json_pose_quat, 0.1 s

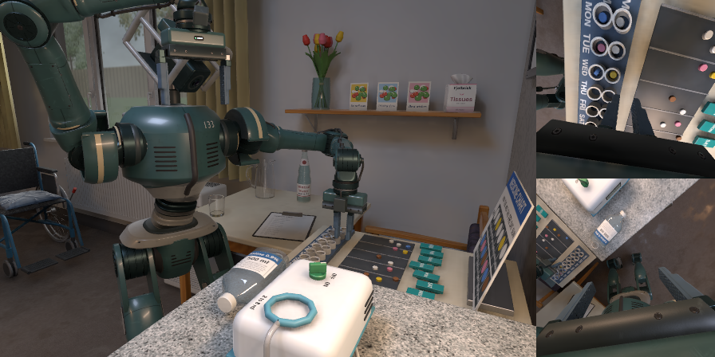R 347 -63 1284, 0 0 -100, 0 -100 0, 110. L 358 345 916, 0 0 -100, 90 44 0, 22. Base. Camera 999 -333 1287, -81 54 -23, 56 83 0
{"right": {"position": [0.347, -0.063, 1.284], "rotation": [0.001, -1.000, 0.000, 0.000], "gripper": 0.110}, "left": {"position": [0.358, 0.345, 0.916], "rotation": [0.001, 0.531, 0.847, -0.001], "gripper": 0.022}, "base": [0.000, 0.000, 0.000]}

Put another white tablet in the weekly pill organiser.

{"left": {"position": [0.403, 0.342, 0.915], "rotation": [0.002, 0.531, 0.847, 0.002]}}
